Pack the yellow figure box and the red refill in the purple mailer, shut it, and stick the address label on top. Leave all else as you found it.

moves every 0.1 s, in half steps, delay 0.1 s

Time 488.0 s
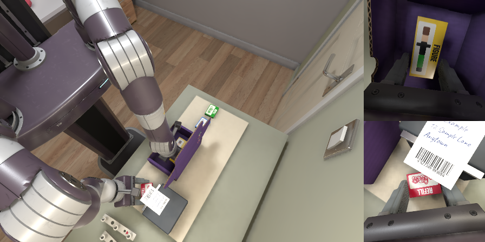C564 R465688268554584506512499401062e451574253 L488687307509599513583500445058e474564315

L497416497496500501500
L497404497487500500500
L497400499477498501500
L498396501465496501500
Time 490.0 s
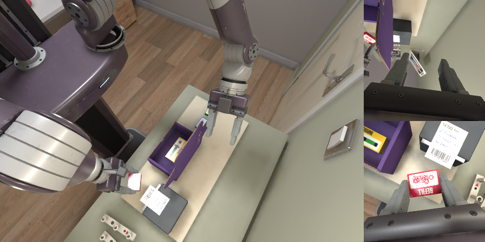C564 R458667275548587489502486401059e455556268 L527624298482573434588481456058e496523352

R560472536487522498500 L561558502505516523500
R559484546494524495500 L552554500504512518500
R557492553498526494500 L542546499504508513500
R550498551503526495500 L523528499502504508500
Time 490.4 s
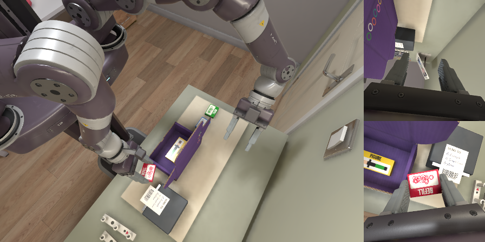C564 R473662285546585474483479404059e459546301 L542637299462571441584499445058e512552350

R542504547506526494500e464496553 L508512498e506528500
R540508546510524493500 L499502496
R540512552512526492500e473514540 L495500497e501504502
R548516558513528489500e484522543 L497498499500500500500e502508499
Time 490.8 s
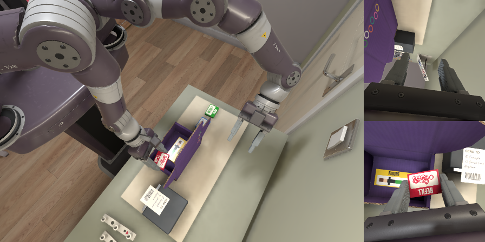C564 R482664296545584470464487408059e453547313 L543639299461571441583500445058e513556350

R549520562513528489500e488528542 Le502508499
R541518556513524489500e494528533 Le502504499
R528512542510518493500
R513508521507512496500
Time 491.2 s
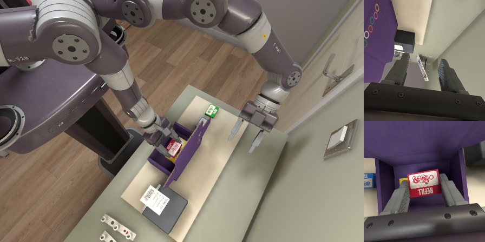C564 R491668307545584470448497415059e452551319 L543639299461570441583500445058e513557350

R505502509 L495498497
hold
hold
hold
hold
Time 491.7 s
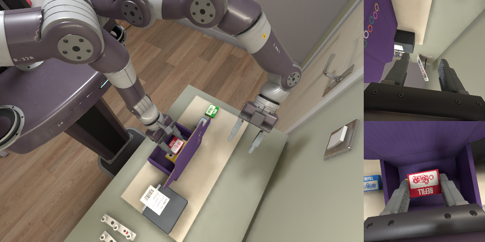C564 R492669309545584470445500416059e452553321 L543639299461571441583500445058e513556350

hold
R494498495 L495496497
L494496495
hold
R497498499
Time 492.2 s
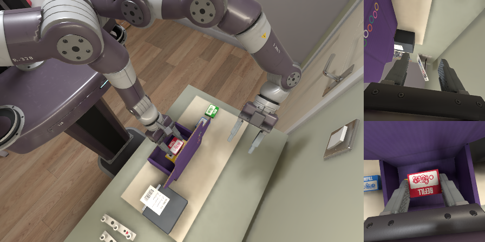C564 R492669309545584470445500416059e452553321 L543639298461571441583500445058e513556350

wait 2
R498506501
R499516503
R499532504
R499546504
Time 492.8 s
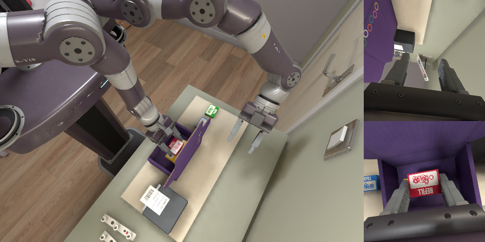C564 R492670309545584470445500416059e452554321 L543639298461571441583500445058e513556350

R499550503
R498544501
R496528499
R496514499
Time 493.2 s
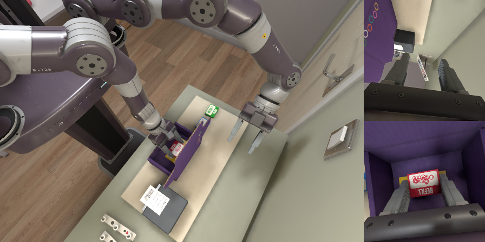C564 R493681309545584470445499416059e453565322 L543639298461571441583500445058e513556350

R496506499500502500500
hold
R498500501500500500500
hold
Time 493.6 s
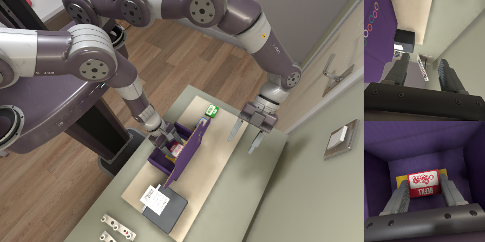C564 R492683309545584470444500417059e453567322 L543639298461571441583500445058e513556350

R497500499500500500511
hold
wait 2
R498498501
R498492501e495494497
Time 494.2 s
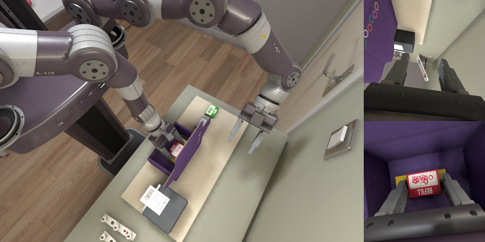C564 R492683309545584470444500417070e453567322 L543639298461571441583500445058e513556350

R498480501e490486495
R497456499500498500500e482464489
R497434499498496501500e479442488 Le502504499
R496420495494486500500
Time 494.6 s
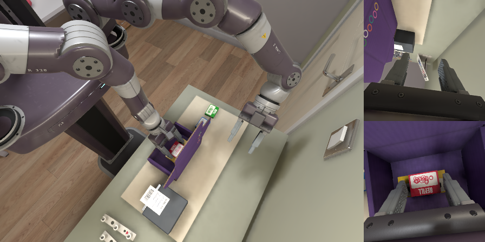C564 R493678310545584470445500416070e450563321 L543639298461571441583500445058e513556350

R495414491488472502500
R494414487482458502500
R491418486477448501500
R491422486475442500500
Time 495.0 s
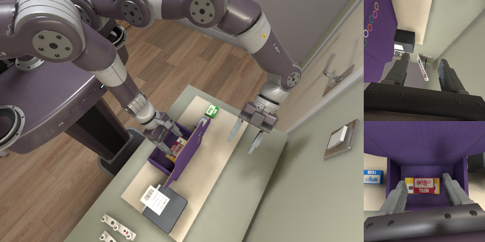C564 R492659308552581473467490406070e443543317 L543639298461570441583500445058e513556350

R492426488475440500500
R494430487475442500500
R494432489472442498500
R498434488472442496500
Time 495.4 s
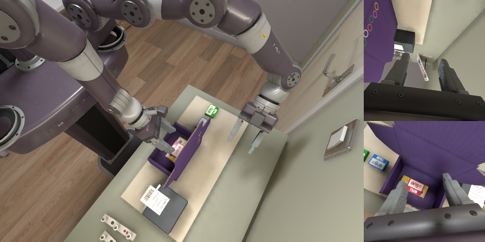C564 R491645305561577482503474403070e438534311 L543639298461571441583500445058e513556350

R504434486471442495500
R507438483470442493500
R509442482468442491500e482462462 Le500500500
R511446482468446491500
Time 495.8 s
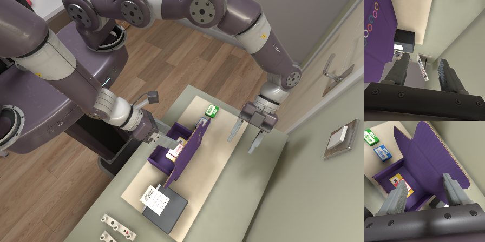C564 R492629302570571495544451425070e430522301 L543639298461571441583500445058e513556350

R516450478467448489500
R519454475465448488500
R519458473463448489500
R517464474463450489500
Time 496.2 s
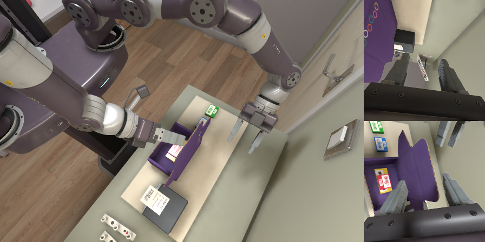C564 R495620298575566504561433457070e427518296 L543639298461571441583500445058e513556350

R518470471463452489500
R519476469461454489500
R519480469461454489500
R518484469461452489500
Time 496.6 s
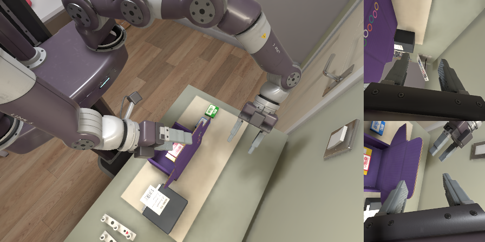C564 R500614292577563513563422502070e425515289 L543639298461571441583500445058e513556350

R518488469461452489500
R518492469461452489500
R516496470460452487500
R516498470458452488500
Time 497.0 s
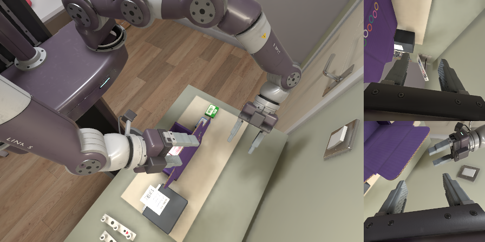C564 R504611285576562521548425545070e427516283 L543639298461571441583500445058e513556350

R516500472458452488500
R516502472460452487500
R516504470460452487500
R518504469460452487500
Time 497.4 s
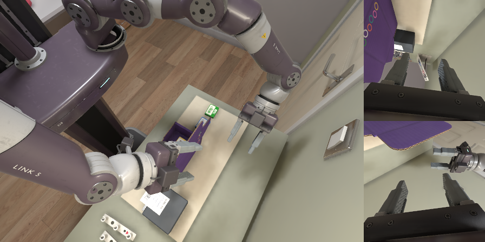C564 R508612279572563529519442579070e430519277 L543639298461571441583500445058e513556350

R518504469460452487500
R515504468460452487500
R514504466460452487500
R513506467462454487500
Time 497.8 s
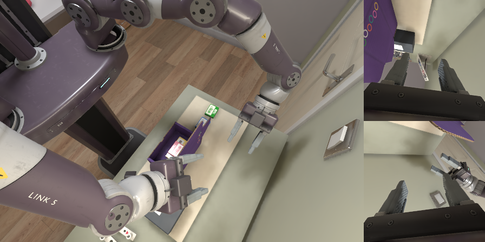C564 R513613271566567535478472593070e434523270 L543639298461571441583500445058e513556350

R513506467464456486500
R510504472472466490500
R505502482479478494500
R501498491489490497500
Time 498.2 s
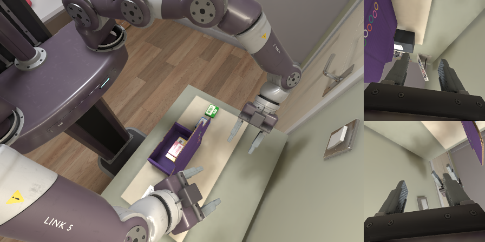C564 R515615265561570538452495587070e436526267 L543639298461571441583500445058e513556350

R499498498496496499500
hold
hold
hold
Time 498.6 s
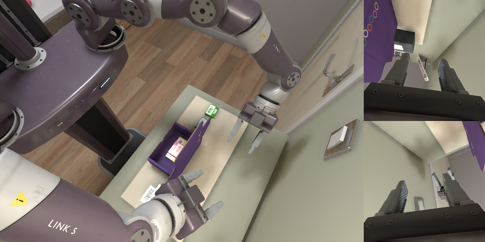C564 R516615264560571537447500585070e437526267 L543639298461571441583500445058e513556350

hold
R496498501
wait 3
B494503500
B483510500
R494496506 B470517501
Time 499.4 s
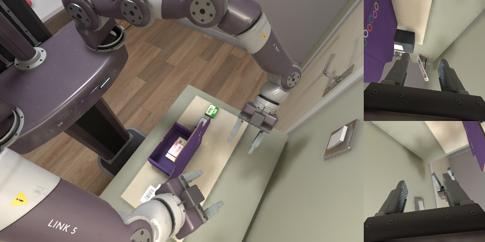C564 R516615264560571537447500585070e436526268 L543639298461571441583500445058e512556351

B459523501
B452527501
B451528501
B455526502
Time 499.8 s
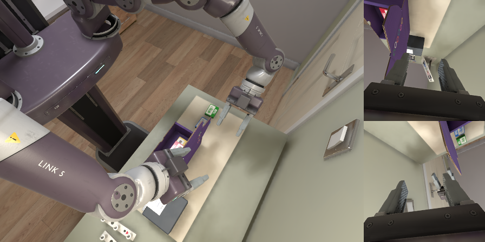C564 R507615282560571537447500585070e428525285 L534638316461571441583500445058e504555367

B463521501
B475514501
B489506501
hold
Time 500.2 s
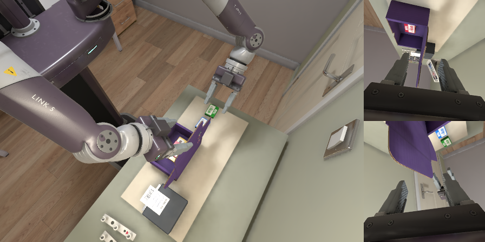C564 R498615300560571537447500585070e420527301 L525638334461570440584500445058e495556385

hold
hold
hold
R494494508499500498500 L494494508
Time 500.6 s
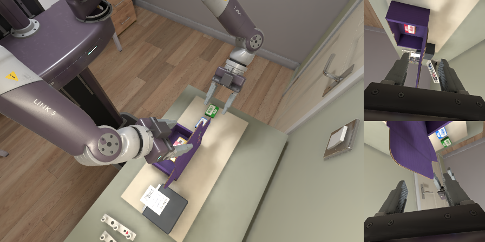C564 R499616298559571538447500585070e420526301 L526639332461571441584501445058e495556385

hold
hold
hold
hold
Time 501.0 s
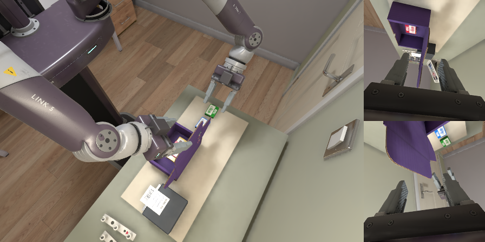C564 R499615299560571537447500585070e420526301 L526639333461571441584500445058e495556385

R496498501500500500460 L496498501500500500472
R496498501500500500460
R496498501500500500460
R498498501500500500470
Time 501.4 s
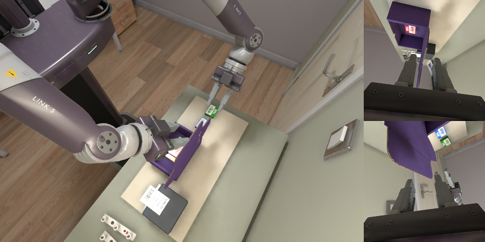C564 R499615299560571537447500585016e420526301 L525639333461571441584500445030e495556385

hold
hold
L497498499
R501496497 L493500492
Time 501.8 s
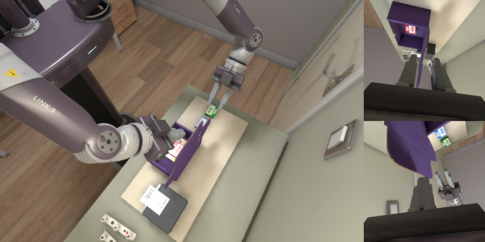C564 R499615299560571537447500585000e420526301 L526639333461571441584500445030e495556385

R506496494500502500500 L486504481
R522498485 L477512465500502500500
R541504477499502498500 L471518453
R547516475 L469528453499502498500
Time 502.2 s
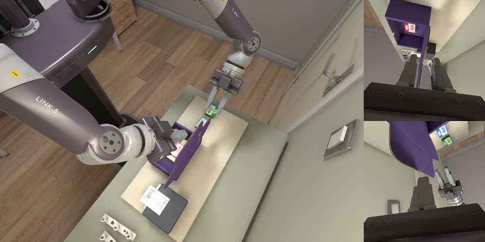C564 R503615297560571537448500585000e423529300 L522641328460571441583500445030e494558380

R542526479 L471534459
R527530487 L472538463
R513528496 L475538466
R504520499 L475536468
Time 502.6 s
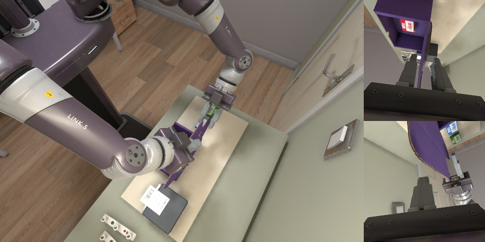C564 R511620293560571537448500585000e428536298 L517648320460571441583500444030e492561376

R500510500 L477534472
L481526479
L487516485
L492506494
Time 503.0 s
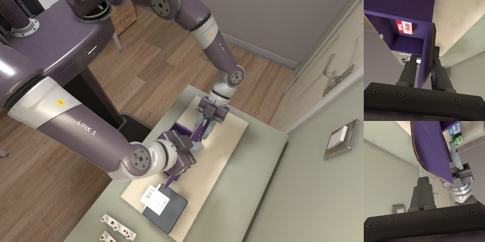C564 R512623293561571537448500585000e429539297 L513655313460571441583500444030e491567371

hold
hold
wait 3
L499498503
hold
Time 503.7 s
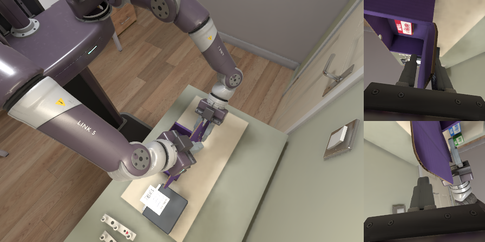C564 R512623293561571537448500585000e429539297 L512656313461571441583500444030e491567371

hold
hold
L498498501500500500470
hold
hold
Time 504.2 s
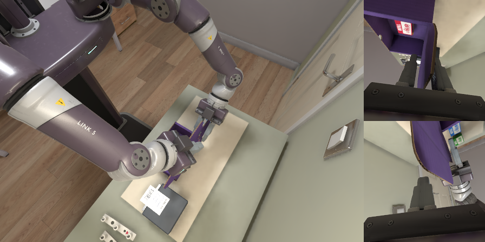C564 R512623293561571537448500585000e429539297 L513656313461571441583500444018e491568371

hold
R495498504
R486500509
R476504516
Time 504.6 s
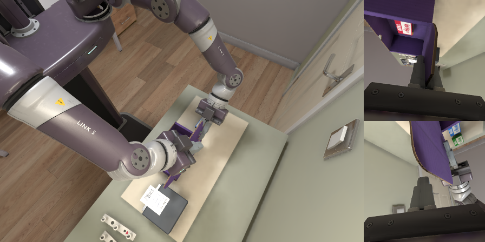C564 R511623293561571537448500585000e429538297 L513656313461571441583500444006e491568371

R463508524
R453514531
R451522532
R455536531
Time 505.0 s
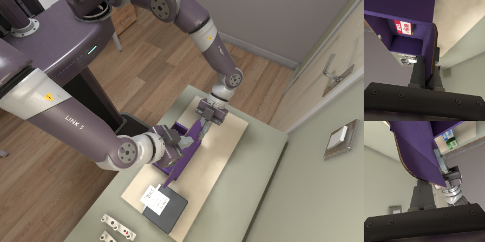C564 R502626299561570536448501586000e425535300 L512656313461571441583499444006e491568371

R462548526
R469558520
R479562513501498502500
R488558508
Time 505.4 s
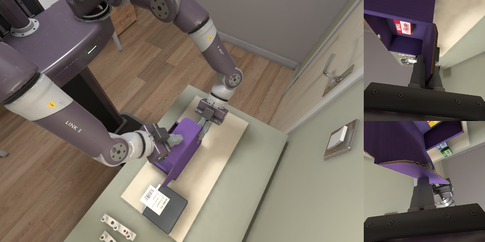C564 R497635303561570536448501586000e425538300 L513656313461571441583499444006e491568371

R494554502501500502500
R490544495
R479528488
R461510474499498503500
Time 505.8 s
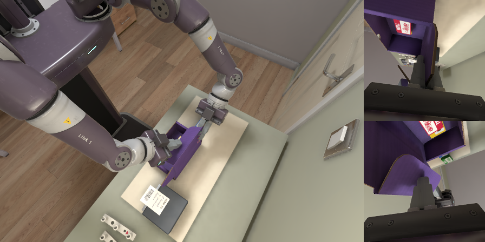C564 R496644302561570537448500585000e427545298 L513656313461571441583499444006e491568371

R440494460499494503500
R427484447497490505500
R427478435495482506500
R440478422492476509500
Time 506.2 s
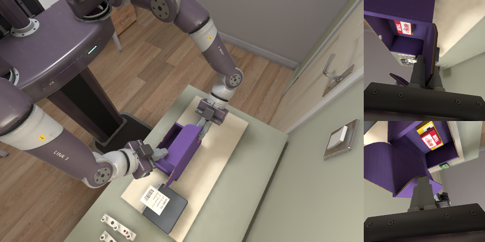C564 R483643293557572539443500582000e422543292 L513656313461571441583500444006e491568371

R461478416490470509500
R489484416489464512500
R517492419489462512500
R533500431489468512500
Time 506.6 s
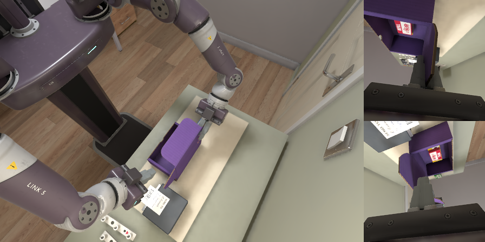C564 R477639275542578546426501567000e418542282 L513656313461571441583500444006e491568371

R533504452492478509500
R523504474495488504500
R510502491496496501500
hold
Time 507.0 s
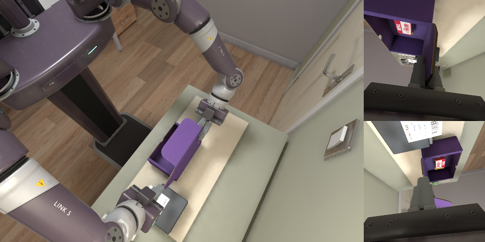C564 R483640266531582547417500555000e423553278 L513656312461571441583500444006e491568371

hold
hold
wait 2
R499498503
hold
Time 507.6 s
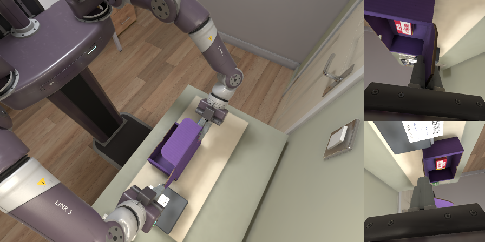C564 R484640266531583547417500555000e423553278 L513656313461571441583500444006e491568371

hold
R499498503
hold
R499498503500500500526 L499498503500500500520
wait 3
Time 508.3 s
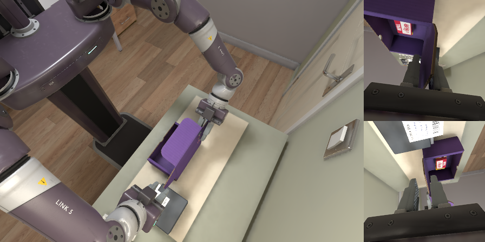C564 R484640266531583547417500555026e424554278 L513656313461571441583500444026e491568371

hold
R499502504 L500496506502500499500
R500508508 L504494511503500497500
R504516513 L510490520507500496500
R507524517 L516490531508500493500
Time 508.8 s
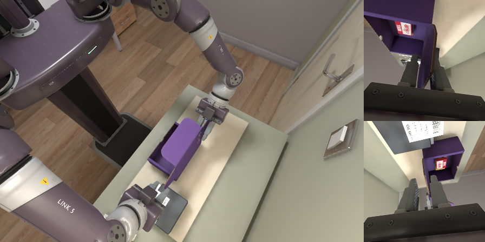C564 R484641267531583547417500555026e424554278 L513656314461572442583500444026e491567371

R510530518 L521486535510500493500
R510530520 L522486537512500492500
R507524517 L522486537514500491500
R504516511 L519488536512500492500
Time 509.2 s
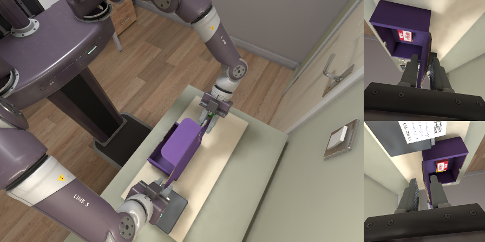C564 R486648270531583547417500555026e426559279 L518654320465578448583500444026e492562374

R502508506 L514490525508500493500
L507494517505500496500
R499498503 L503496510
L499496504502500499500
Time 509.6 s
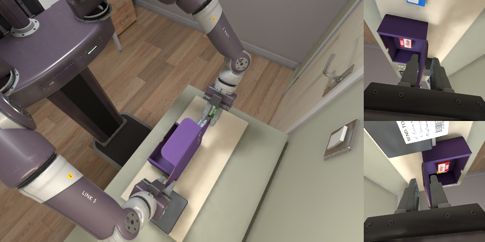C564 R487650271531583547417500555026e427560280 L521652326469582453583500445026e492558375

hold
hold
R498498501500500500474 L498498501500500500474
hold
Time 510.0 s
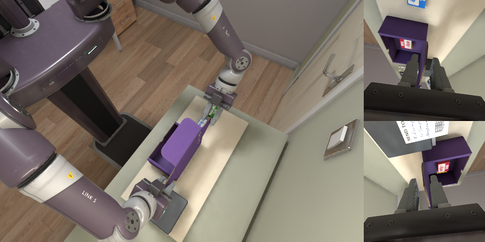C564 R487650272531583547417500555026e427560280 L522652326469583454583500445026e492558376

hold
hold
hold
R495498504500508500500 L492498502500492500500
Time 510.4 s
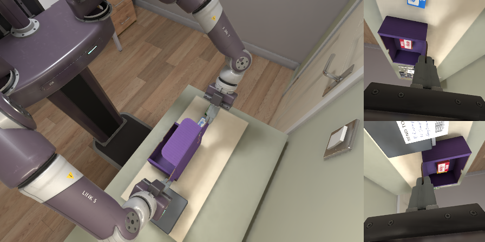C564 R487650272531583547417500555001e427561280 L522652326469583454583500445001e492558376

R490498507500520500500 L489498505499480498500
R486498515499538498500 L481498508497464499500
R481498520499552498500 L476498510497448499500
R479498527499560498500 L469498508496440499500
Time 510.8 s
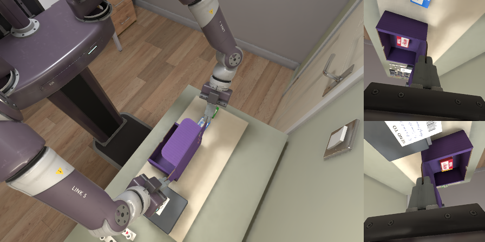C564 R485650273543583537434501575001e424552282 L519652328483583447595499468001e490549377

R480500529499562496500e478462543 L466498506493438498500e489474497
R481502533500562492500 L463500503491438497500
R480506536499560490500 L461502502490440495500
R482508537498558488500 L460504498488442495500
